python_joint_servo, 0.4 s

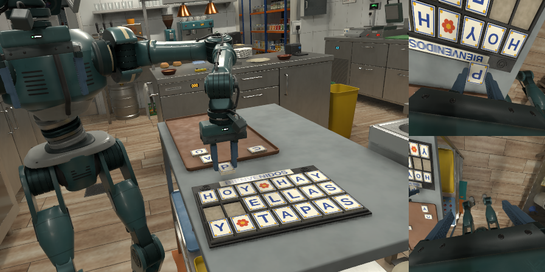R joints 99 21 -67 96 -78 115 -101, 412 -61 302, 0 0 -100, 0 -100 0, 110. L joints 89 53 -100 95 89 -79 19, 481 286 52, -1 0 -100, -38 -93 1, 39. Torso joints 412. Base. Camera 1047 -123 404, -79 50 -36, 56 82 -9
right.servo_j([1.720, 0.365, -1.164, 1.672, -1.369, 2.008, -1.761])
right.gripper.move(0.110)
left.servo_j([1.545, 0.934, -1.745, 1.651, 1.552, -1.386, 0.332])
left.gripper.move(0.039)
torso.move(0.412)
base.move(0.000, 0.000, 0.000)

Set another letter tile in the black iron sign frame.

right.servo_j([1.724, 0.363, -1.162, 1.668, -1.365, 2.011, -1.761])
left.servo_j([1.537, 0.593, -1.736, 1.314, 1.596, -1.391, 0.319])
left.gripper.move(0.000)
torso.move(0.410)
